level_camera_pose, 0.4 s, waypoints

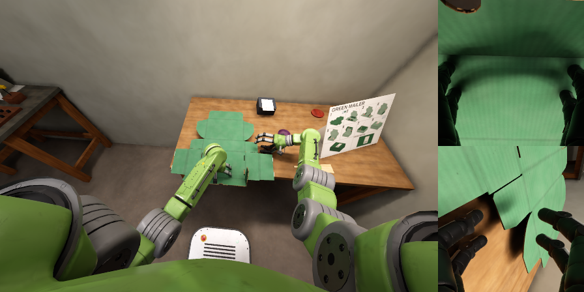R 241 714 500, -78 57 25, -54 -82 18, 65, tips 19 -40 146, 18 40 146, -18 40 146, -18 -40 147. L -12 750 347, 2 98 18, -100 0 7, 126, tips 18 75 146, 18 -75 146, -18 -74 147, -18 74 146. Base. Camera 764, 0 83 56, 100 0 0
R560678375422557525446418518065t500500500i500500500m500500500r500500500 L497687337502598518400500507126t500500500i500500500m500500500r500500500 B500500500

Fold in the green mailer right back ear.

R553680376422557525445418518065t500499500 L497690337501598519400500507119t500496502i500501500m500499500r500499500
